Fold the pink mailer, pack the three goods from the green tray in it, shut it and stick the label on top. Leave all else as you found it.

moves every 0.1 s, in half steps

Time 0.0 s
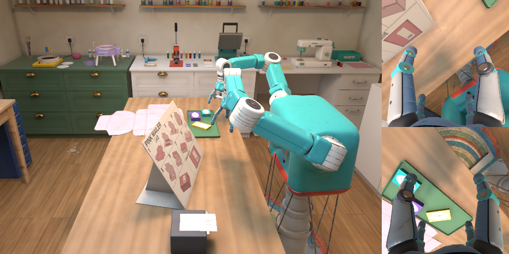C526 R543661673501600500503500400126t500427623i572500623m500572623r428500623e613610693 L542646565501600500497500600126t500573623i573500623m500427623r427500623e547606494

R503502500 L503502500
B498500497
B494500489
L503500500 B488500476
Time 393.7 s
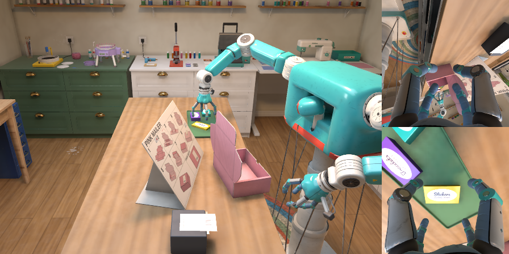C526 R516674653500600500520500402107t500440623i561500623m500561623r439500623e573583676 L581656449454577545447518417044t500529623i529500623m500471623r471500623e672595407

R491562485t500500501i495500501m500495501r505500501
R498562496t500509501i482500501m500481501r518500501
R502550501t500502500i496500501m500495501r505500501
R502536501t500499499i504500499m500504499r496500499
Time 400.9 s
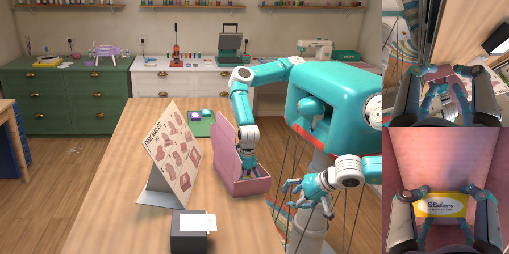C526 R554689516500600500587500451076t500454623i545500623m500543623r457500623e554602580 L581656449454577545447518417044t500529623i529500623m500471623r471500623e672595407

R502510501i472501493m504473493r526501494
R502510501i472501493m504473493r526501494
R503510500i472501493m504473493r526501494
R502500501i472501493m504473493r526501494
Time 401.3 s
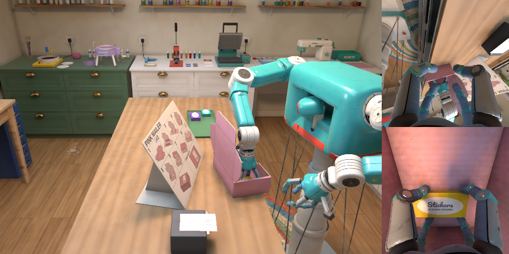C526 R554689517500600499587500451076t500454623i545500623m500543623r457500623e554602580 L581656449454577545447518417044t500529623i529500623m500471623r471500623e672595407

Ri472501493m504473493r526501494
Ri472501493m504473493r526501494
Ri472501493m504473493r526501494
Ri472501493m504473493r526501494
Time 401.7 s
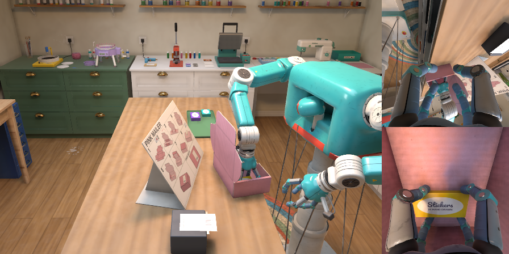C526 R554689517500600500587500451076t500454623i545500623m500543623r457500623e554602581 L581656449454577545447518417044t500529623i529500623m500471623r471500623e672595407

Ri472501493m504473493r526501494
Rt500487499i511500500m500511500r489500500
Rt500483498
hold
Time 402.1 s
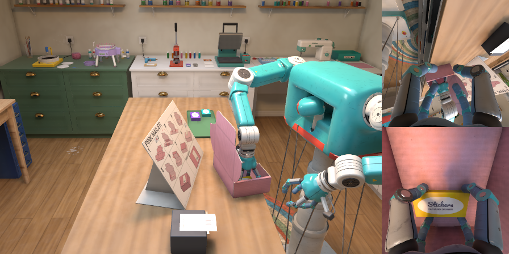C526 R554689517500600500587500451089t500446623i550500623m500548623r453500623e554602581 L581656449454577545447518417044t500529623i529500623m500471623r471500623e672595407

Rt500489498i511500499m500511499r489500499
Rt500500501i504500500m500504500r495500500
Rt500505502i501500500m500501500r498500500
hold
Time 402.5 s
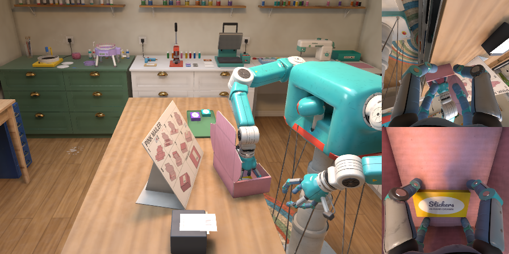C526 R554689517500600500587500451104t500439622i558500623m500556623r444500623e554602581 L581656449454577545447518417044t500529623i529500623m500471623r471500623e672595407

Rt500505501m500498500
Ri499500500r501500500
Rt500501500
hold
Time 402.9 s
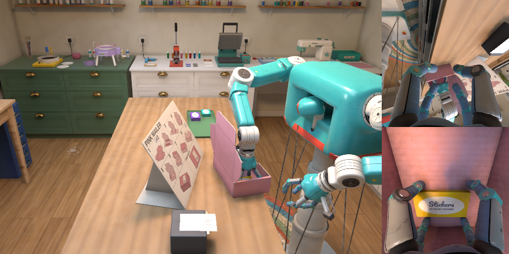C526 R554689517500600500587500451098t500444623i557500623m500555623r445500623e554602581 L581656449454577545447518417044t500529623i529500623m500471623r471500623e672595407

hold
R501454498t500492500i508500500m500510500r491500500
R502406501t500490500i509500500m500511500r489500500
R499386507502500501500m500510500e493420522
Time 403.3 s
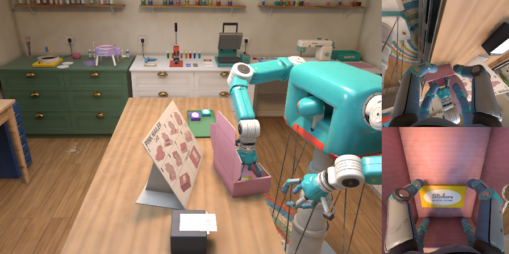C526 R554679516500600499587500451110t500438624i562500623m500561623r439500623e552596582 L581656449454577545447518417044t500529623i529500623m500471623r471500623e672595407

R498394522i504500500r495500500e494420531
R492420552500508500500
R484450584500516500500
R478474605500520500500
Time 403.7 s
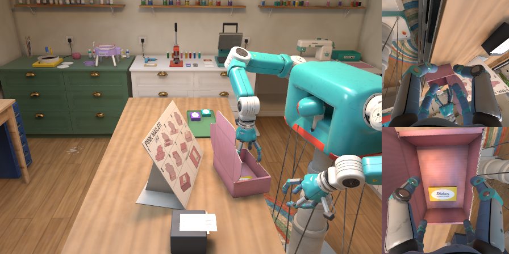C526 R552661527499600500584500446119t500434623i566500623m500566623r434500623e549582595 L581656449454577545447518417044t500529623i529500623m500471623r471500623e672595407

R478486612501518498500e485468600
R479492614501518498500
R479492611500518500500
R479494611500518500500
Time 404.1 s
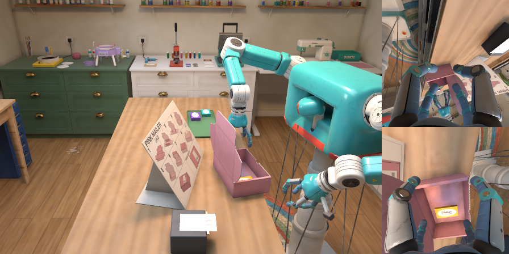C526 R547658552500600500576500435119t500434623i566500623m500566623r434500623e547576618 L581656449454577545447518417044t500529623i529500623m500471623r471500623e672595407

R479494611500518500500e516478602
R476496611503518500500
R474496610503518500500
R473502611501518498500
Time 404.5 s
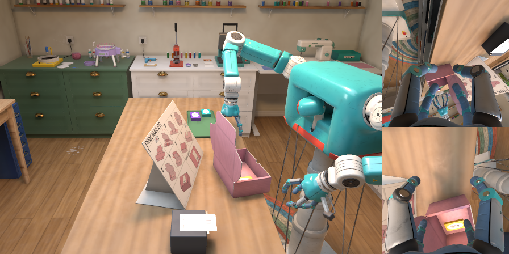C526 R542657576500600500566500425119t500434623i566500623m500566623r434500623e552573641 L581656449454577545447518417044t500529623i529500623m500471623r471500623e672595407

R472506610500518500500
R467510609500518500500e543502585
R469510608500518500500e546502577
R467510606500518500500e547504570
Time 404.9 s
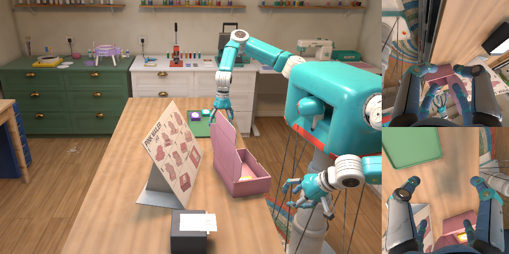C526 R535658600500600500555500417119t500434623i566500623m500566623r434500623e561574660 L581656449454577545447518417044t500529623i529500623m500471623r471500623e672595407

R467512609500520500500
R467512606502520501500
R467510606502518501500
R467510606500518500500
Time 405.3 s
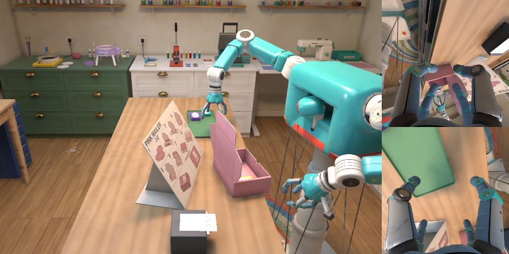C526 R527660624499600500543500410119t500434623i566500623m500566623r434500623e571577673 L581656449454577545447518417044t500529623i529500623m500471623r471500623e672595407

R467512609500518500500
R466510608500518500500
R467510606500518500500e522502517
R467510606500518500500
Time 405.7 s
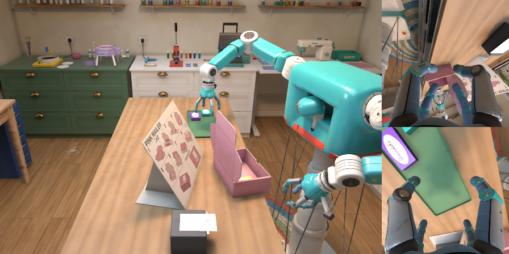C526 R521662645500600499531500405119t500434623i566500623m500566623r434500623e578579679 L581656449454577545447518417044t500529623i529500623m500471623r471500623e672595407

R466510608502518501500
R466512608502518501500
R466512608500518500500
R467512606500518500500
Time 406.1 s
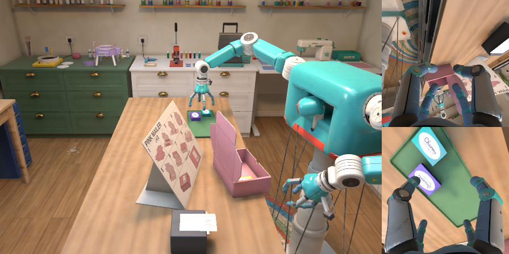C526 R513664672500600500517500401119t500434623i566500623m500566623r434500623e578582680 L581656449454577545447518417044t500529623i529500623m500471623r471500623e672595407

R470510599500518500500
R482508562e483510489
R494504521502504501500
hold
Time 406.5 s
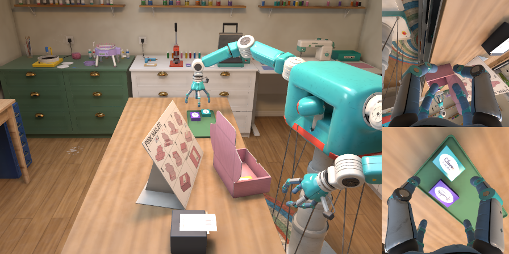C526 R508666686500600500508500400119t500434623i566500623m500566623r434500623e575585679 L581656449454577545447518417044t500529623i529500623m500471623r471500623e672595407

hold
Rt500505500i495500500m500496500r499500500
Ri489500502r489500496
R500500500i489500502
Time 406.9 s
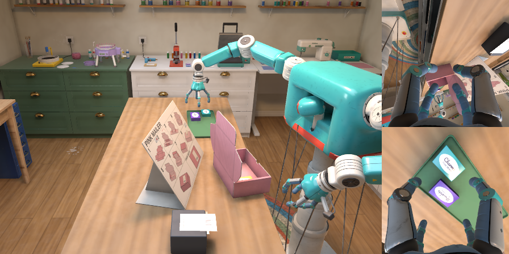C526 R509666686500600500508500400115t500436623i564500623m500564623r433500623e575584679 L581656449454577545447518417044t500529623i529500623m500471623r471500623e672595407

Ri489500502m500498500r489500496
Ri489500501r490500495
Ri491500501r490500495
Ri493500500r490500494
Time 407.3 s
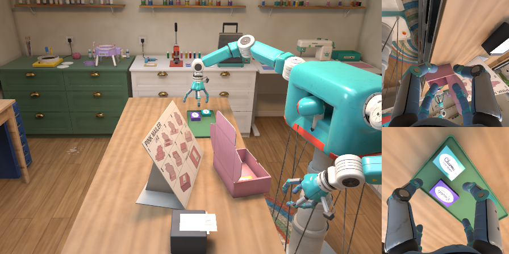C526 R508665686500600500508500400109t500439623i550500625m500561623r419500617e575584679 L581656449454577545447518417044t500529623i529500623m500471623r471500623e672595407

Ri495500499r490500494
Ri496500499r492500495
Ri496500499r494500496
Ri496500499r495500497
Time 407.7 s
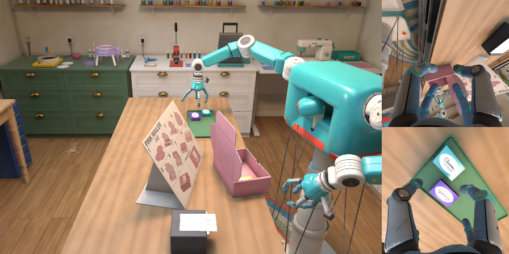C526 R508665686500600500508500400109t500439623i544500625m500561623r408500611e575584679 L581656449454577545447518417044t500529623i529500623m500471623r471500623e672595407

Ri496500499r496500497
R500506500i497500499r496500497
R493528492500498500500r497500497
R484548485r497500498
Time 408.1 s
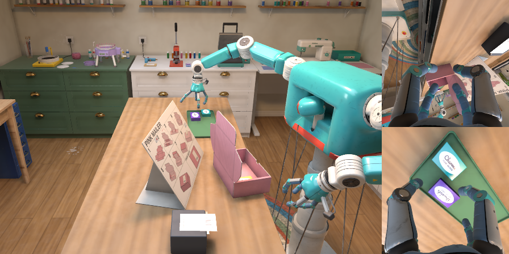C526 R507669685500600500509500400109t500439623i540500623m500561623r404500608e574586678 L581656449454577545447518417044t500529623i529500623m500471623r471500623e672595407

R481558482500498500500
R481560482500498500500
R490564490
R498564496r500500499
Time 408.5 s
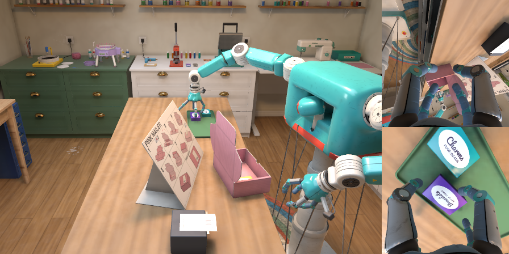C526 R504682682500600500510500401109t500439623i540500623m500561623r402500607e567594674 L581656449454577545447518417044t500529623i529500623m500471623r471500623e672595407

R500552500r499500499
R502534501r500500499
R503518500r501500500
Rr501500501
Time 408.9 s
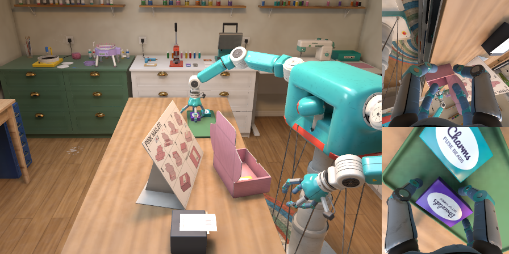C526 R504688682500600500510500401109t500439623i540500623m500561623r404500608e566599672 L581656449454577545447518417044t500529623i529500623m500471623r471500623e672595407

Rr499500499
hold
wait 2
R500500503
hold
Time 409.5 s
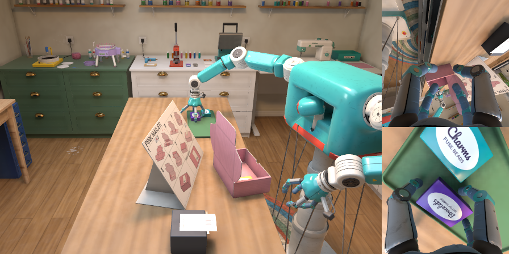C526 R504688682500600501510501401109t500439623i540500623m500561623r403500608e566599672 L581656449454577545447518417044t500529623i529500623m500471623r471500623e672595407

hold
R500502500
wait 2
Rt500511502i495500500m500489502
Rt500517502
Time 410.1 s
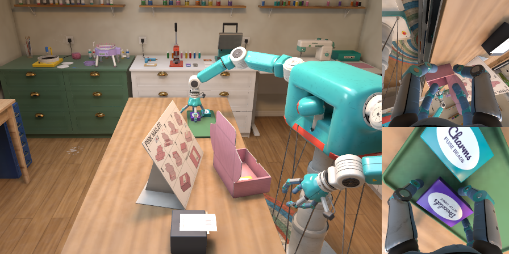C526 R504688682500600500510501401100t500443624i538500623m500557624r403500608e566599672 L581656449454577545447518417044t500529623i529500623m500471623r471500623e672595407

Rm500489501
Rt500510500i497500499m500489500
Rt500511500i498500500m500490500
Rt500511499m500490500
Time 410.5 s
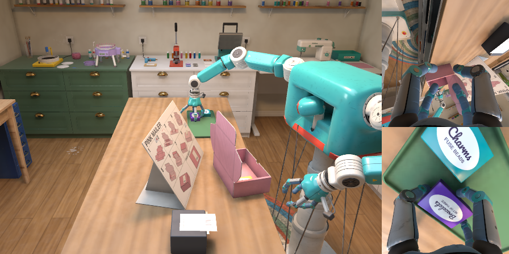C526 R504688682500600501510501401082t500454625i536500623m500549625r403500608e566599672 L581656449454577545447518417044t500529623i529500623m500471623r471500623e672595407

Rt500513499i498500500m500489500
Rt500513499
Rt500513498i497500499
Ri496500499
hold
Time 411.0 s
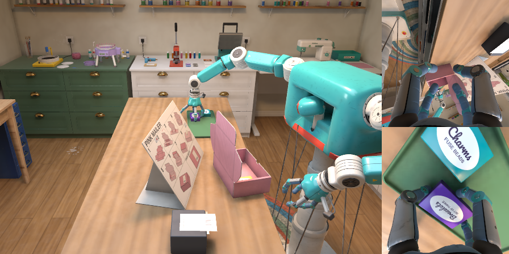C526 R504688682500600501510501401080t500457625i535500623m500550625r403500608e566599672 L581656449454577545447518417044t500529623i529500623m500471623r471500623e672595407

Rt500511499i496500499m500487499
R500500500
R502488501
R502478501e505480504
R502482501e502482501
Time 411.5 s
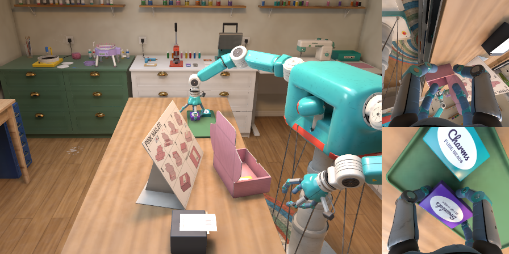C526 R504686682500600500510500401080t500457625i535500623m500550625r403500608e566597673 L581656449454577545447518417044t500529623i529500623m500471623r471500623e672595407

hold
R500500500
hold
Ri494500500r505500504
